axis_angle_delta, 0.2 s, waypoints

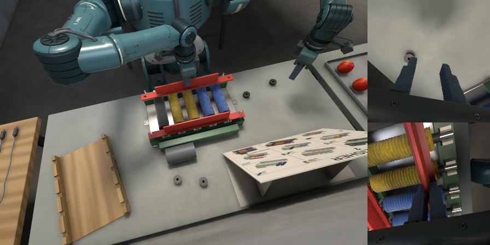R 249 -3 965, 0 0 -100, -100 1 0, 5. L 320 401 967, 0 0 -100, 64 -77 0, 38. Base. Camera 690 -85 1491, -46 5 -89, 23 97 -7

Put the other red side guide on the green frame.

right position: -2.5 0.0 -0.5; rotation: -0.21 0.37 0.90 0.1; gripper: 0.0
left position: 0.0 0.0 0.0
